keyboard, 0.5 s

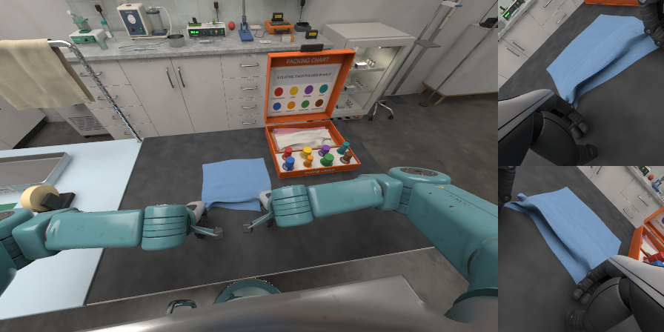R 56 504 189, 3 97 -22, -14 23 96, 19, tips 15 29 124, 21 62 124, 4 64 125. L -137 504 155, 3 97 -22, 14 -23 -96, 19, tips 15 -29 124, 21 -63 124, 4 -64 125. Base. Head -8 52. Camera 521, 0 79 62, 100 0 0

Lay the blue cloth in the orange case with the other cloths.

R> a2 r23 w12 i3 j1 z22 thumb 0 -4 0 index 0 5 0 middle 0 5 0 L> d3 r24 w17 i4 q1 j1 z21 thumb 0 4 0 index 0 -3 0 middle 0 -4 0
